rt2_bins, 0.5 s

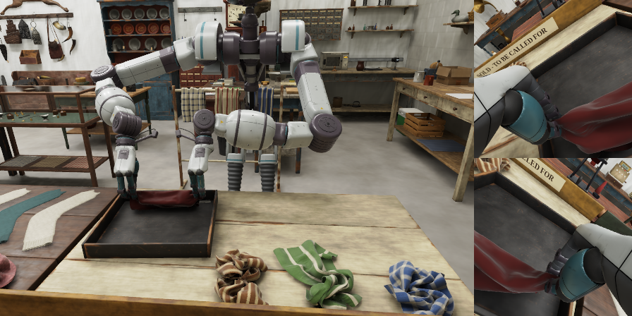R 613 -384 880, -1 0 -100, 99 11 -1, 0, tips 21 47 154, 31 64 155, 6 62 153. L 594 -142 885, 0 1 -100, -99 -11 0, 0, tips 20 -44 154, 31 -63 155, 6 -61 154. Base. Camera 1575 115 1402, -93 -11 -36, -11 99 -2

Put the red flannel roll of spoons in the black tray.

0 150 130 123 128 128 128 255 128 128 128 128 128 128 128 128 128 150 130 123 128 128 128 255 128 128 128 128 128 128 128 128 128 128 128 128
